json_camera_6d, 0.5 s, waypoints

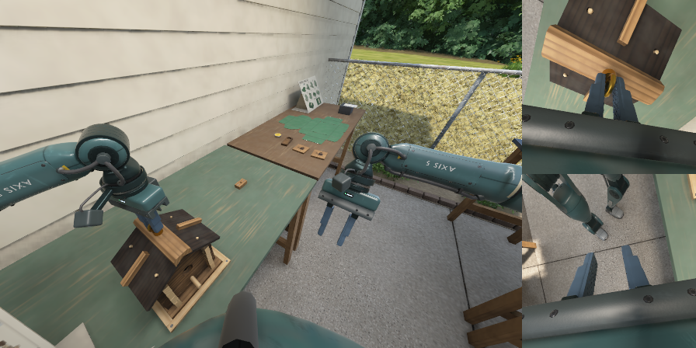R 165 142 407, -29 93 21, -81 -36 46, 34. L -253 120 410, -1 79 62, -94 -21 26, 12. Base. Head -5 38. Camera 587, 0 -79 -62
{"right": {"position": [0.165, 0.142, 0.407], "rotation": [-0.507, 0.033, -0.861, -0.810, -0.359, 0.463], "gripper": 0.034}, "left": {"position": [-0.253, 0.120, 0.410], "rotation": [-0.337, 0.581, -0.741, -0.941, -0.214, 0.261], "gripper": 0.012}, "base": [0.000, 0.000, 0.000], "head": [-0.088, 0.665]}

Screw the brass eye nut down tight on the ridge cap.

{"right": {"position": [0.165, 0.142, 0.407], "rotation": [-0.507, 0.033, -0.861, -0.810, -0.359, 0.463], "gripper": 0.034}, "left": {"position": [-0.253, 0.120, 0.410], "rotation": [0.760, 0.406, -0.507, -0.649, 0.471, -0.597], "gripper": 0.040}, "base": [0.000, 0.000, 0.000], "head": [-0.088, 0.664]}
